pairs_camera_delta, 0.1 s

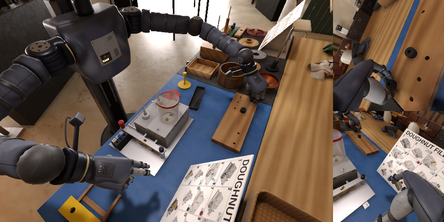R -115 171 470, 8 40 91, 99 6 -12, 96, tips 16 -10 124, 24 103 125, 6 103 126, -10 40 66, -21 39 59. L 449 -67 809, 27 56 79, -45 -65 61, 18, tips 15 -32 124, 24 -66 125, 6 -65 125, -10 -40 64, -22 -40 57. Base. Camera 625, -5 -66 -75

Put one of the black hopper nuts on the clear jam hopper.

R: position x=+0 y=+0 z=+0 thumb thumb_x=+0 thumb_y=+0 thumb_z=+0 index index_x=+0 index_y=+1 index_z=+0 middle middle_x=+0 middle_y=+0 middle_z=+0 ring ring_x=+0 ring_y=+0 ring_z=+0 little little_x=-1 little_y=+0 little_z=-1 | L: position x=-1 y=-2 z=-2 grip=-15 thumb thumb_x=+1 thumb_y=-14 thumb_z=-4 index index_x=-1 index_y=+11 index_z=-3 middle middle_x=+0 middle_y=+8 middle_z=-3 ring ring_x=+0 ring_y=+0 ring_z=-3 little little_x=+1 little_y=-1 little_z=-2 | base forward=+0 left=+0 turn_left=+0.0
